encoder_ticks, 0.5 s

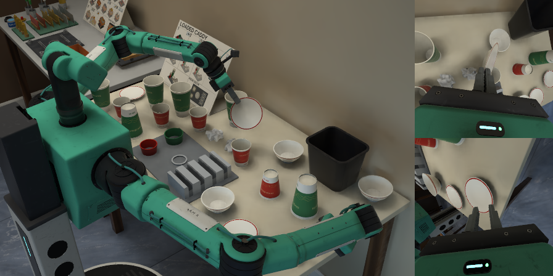R joints 97 86 -106 76 -53 100 -27, 437 -607 72, -20 60 -78, 23 -74 -63, 22. L joints 104 20 -91 93 89 -66 50, 646 -57 231, 35 -37 -86, -47 -87 18, 2. Torso joints 534. Camera -394 -1207 1191, 50 64 -59, 77 -64 -5
3147,3027,844,2918,1444,3183,1737,22,3233,2279,1012,3105,3058,1302,2617,2,534

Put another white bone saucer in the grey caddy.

3147,3026,845,2918,1443,3184,1738,22,3278,2285,1026,3253,3046,1265,2280,0,533
